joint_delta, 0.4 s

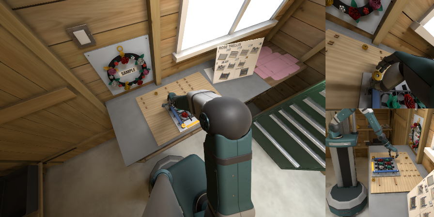R joints -74 43 106 -7 13, 203 575 869, -13 6 -99, 45 89 0, 37, tips 15 21 124, 24 73 125, 7 73 125. Torso joints 654. Base. Head 63 63. Camera -31 230 1585, 21 41 -89, 89 -45 0

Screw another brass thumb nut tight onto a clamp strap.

R537447531523488505t500497500i500502500m500503500 B500500500
